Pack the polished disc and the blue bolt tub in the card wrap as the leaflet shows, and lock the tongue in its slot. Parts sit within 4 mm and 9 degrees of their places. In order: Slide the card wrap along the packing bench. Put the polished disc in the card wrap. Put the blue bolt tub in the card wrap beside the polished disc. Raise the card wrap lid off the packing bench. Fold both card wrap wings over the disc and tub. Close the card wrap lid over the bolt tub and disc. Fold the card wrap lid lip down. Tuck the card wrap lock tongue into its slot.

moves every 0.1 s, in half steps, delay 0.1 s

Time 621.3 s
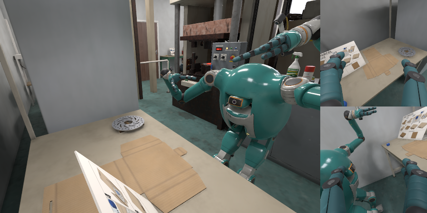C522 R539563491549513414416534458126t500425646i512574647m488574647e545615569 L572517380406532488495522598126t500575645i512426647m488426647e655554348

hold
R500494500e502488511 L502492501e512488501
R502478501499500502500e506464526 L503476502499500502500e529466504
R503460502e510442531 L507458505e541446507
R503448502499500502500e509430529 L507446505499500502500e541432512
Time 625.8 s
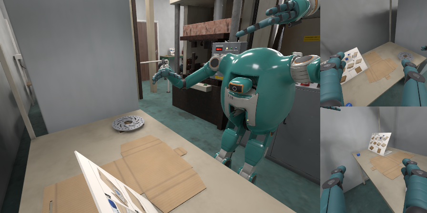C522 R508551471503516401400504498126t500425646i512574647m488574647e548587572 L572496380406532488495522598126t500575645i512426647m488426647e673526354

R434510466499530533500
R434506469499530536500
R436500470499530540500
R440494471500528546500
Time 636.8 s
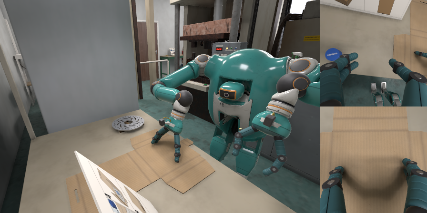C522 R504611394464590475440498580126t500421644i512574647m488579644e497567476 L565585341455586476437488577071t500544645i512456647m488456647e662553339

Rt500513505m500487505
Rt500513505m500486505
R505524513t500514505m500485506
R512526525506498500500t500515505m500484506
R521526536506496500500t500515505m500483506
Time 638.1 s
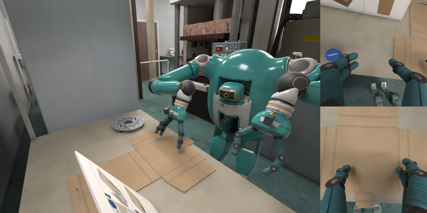C522 R509601402465590475436497577116t500435649i512574647m488563650e494564481 L565584341454586476437488577071t500544645i512456647m488456647e662552338

Rt500491497m500510497
R500502500
Rm500502499
Rm500501499
hold
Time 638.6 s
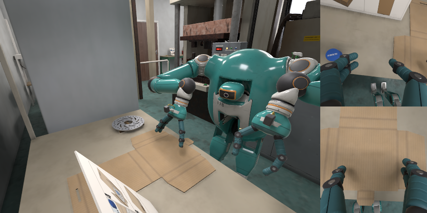C522 R509601402465590476436496577126t500425646i512574647m488573647e493561480 L565584341454586476437488577071t500544645i512456647m488456647e662552338

R500504500
hold
hold
R501502501
hold
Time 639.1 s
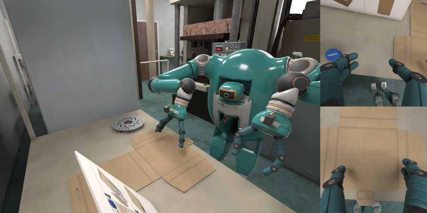C522 R509601402465591476436496577126t500425646i512574647m488574647e493561480 L565585341454586476437488577071t500544645i512456647m488456647e662552338

R501520496
R501552484
R502560483
R503540491
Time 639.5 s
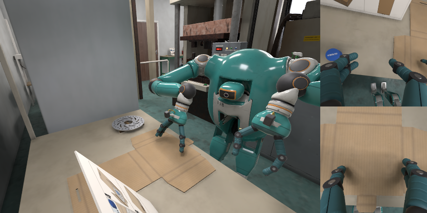C522 R509609400465591476437496577126t500425646i512574647m488574647e495565479 L565585341455586476437488577071t500544645i512456647m488456647e662552338

R501520499
R501516501
R506518508
R513518524503496500500
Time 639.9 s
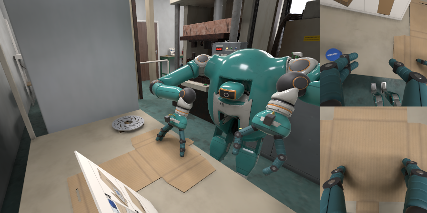C522 R509611400465590474437497577126t500425646i512574647m488574646e495566480 L565584341454586476437488577071t500544645i512456647m488456647e662552339

R521518536504494498500t500501500
R521516542504494498500
R518516534m500497502
R509514520t500505502m500497502
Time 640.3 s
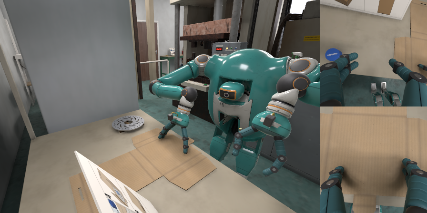C522 R513611406466590473434497575126t500421644i512574647m488576646e494567484 L565585341455586476437488577071t500544645i512456647m488456647e662552339

R504514510504498498500t500506502m500496502
Rm500495502
Rt500507503
R502512507m500494502
R502508507t500508504
R503506511t500509504m500493502
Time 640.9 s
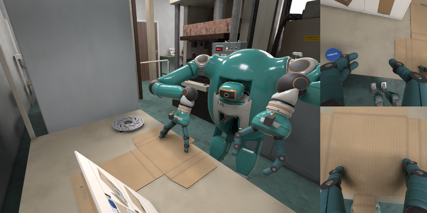C522 R514611406466590473433498575126t500422644i512574647m488576646e494567485 L565585341455586476437488577071t500544645i512456647m488456647e662552339

R506506517503498500500
R509508522503496500500t500508503
R510508524503496500500m500495502
R509508520t500507502m500495502
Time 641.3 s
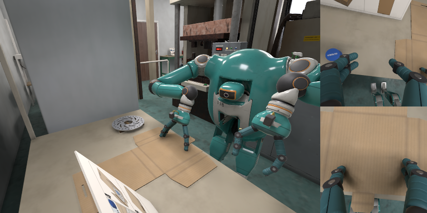C522 R515611410467590472432498573126t500425646i512574647m488573646e493567488 L565585341454586476437488577071t500544645i512456647m488456647e662552339

R505510513504498501500
hold
Rt500505502
Rm500496501
R502502504t500510500i500492500m500499500
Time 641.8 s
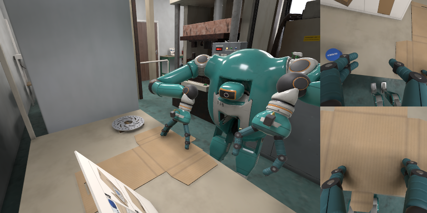C522 R516611411467590472432498573126t500426646i512574647m488573647e493567488 L565585341454586476437488577071t500544645i512456647m488456647e662552339

R502486504t500512500i500488500m500501500
R490472507501508499500t500512500i500489500m500501500
R472462512500522494500t500508500i500490500
R458466521500530492500t500506500i500489500e488474519
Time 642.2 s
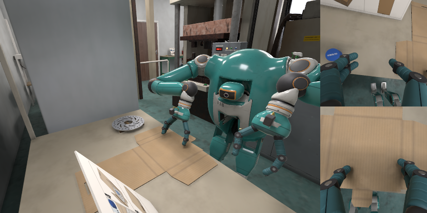C522 R514607412467591474435498576112t500438646i512561647m488574647e492565488 L565585341454586476437488577071t500544645i512456647m488456647e662552338

R451474525498534490500t500505500i500489500e484462529
R447480527498534490500t500504500i500491500e487466531
R444482527500534492500t500504500i500496500
R445486528498534490500t500504500i500497500
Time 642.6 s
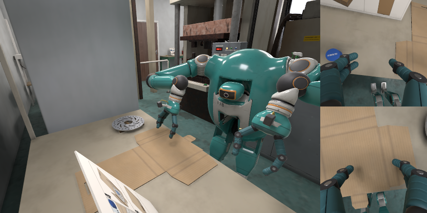C522 R503601418469593482456503590100t500445646i512549647m488574647e489558494 L565584341454586476437488577071t500544645i512456647m488456647e662552338

R445486528498534490500t500505500
R445488528498534490500t500505500
R445490528498534490500t500503501i500493500m500491503
R445490528500534492500t500495500i500500499m500497500
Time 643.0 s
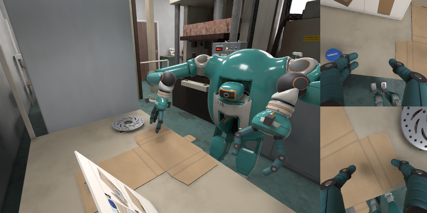C522 R491598424472595488482507598093t500450646i512547647m488573647e488556501 L565585341454586476437488577071t500544645i512456647m488456647e662552338

R447490527500534492500t500496499m500490499
R444490527498536490500t500498499i500503500m500492499
R443492528498534490500m500491499
R444492529498534493500t500502499m500490499
